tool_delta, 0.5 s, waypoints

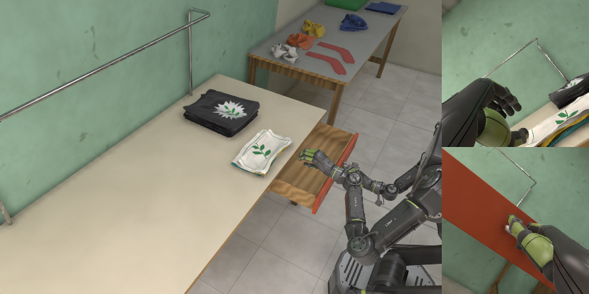R 657 1294 1321, -67 63 40, -53 -78 33, 0, tips 64 96 80, 23 79 106, 5 84 111, -14 79 106, -33 106 101. L 397 1040 1199, -65 54 53, 42 84 -34, 29, tips 15 -25 124, 21 -68 126, 4 -68 125, -12 -68 121, -28 -71 109. Base. Camera 1968, 2 63 77, 100 -3 0

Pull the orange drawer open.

R500492489498500500500t499501500i500496499m500500500r500499500l500500500 L500500500500500500501t500500500i500500500m500499500r500500500l500500500 B500500500
